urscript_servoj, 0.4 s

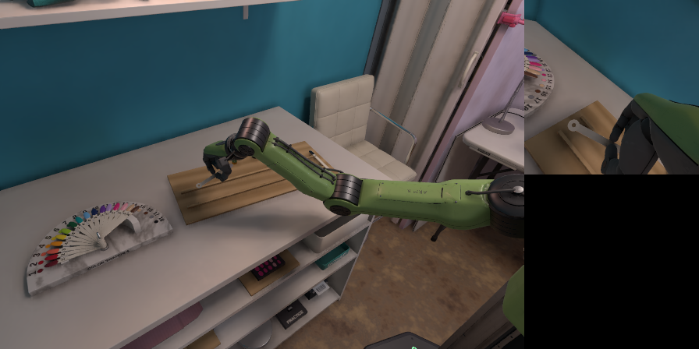R joints 55 42 70 -94 35, 590 -582 109, 6 -9 -99, 44 -89 10, 0, tips 17 35 107, 19 55 107, 7 43 70, -10 40 63. Torso joints 555. Base. Camera 685 71 659, -26 -73 -64, -95 30 4
servoj([0.9592, 0.7268, 1.2184, -1.6490, 0.6188])
rq_move(255)
set_thumb([0.017, 0.035, 0.107])
set_index([0.019, 0.055, 0.107])
set_middle([0.007, 0.043, 0.070])
set_ring([-0.010, 0.040, 0.063])
set_torso([0.555])
set_base([0.000, 0.000, 0.0000])

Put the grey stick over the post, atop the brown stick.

servoj([1.0467, 0.6016, 1.1561, -1.8693, 0.5816])
set_thumb([0.018, 0.036, 0.106])
set_index([0.019, 0.054, 0.107])
set_middle([0.007, 0.043, 0.071])
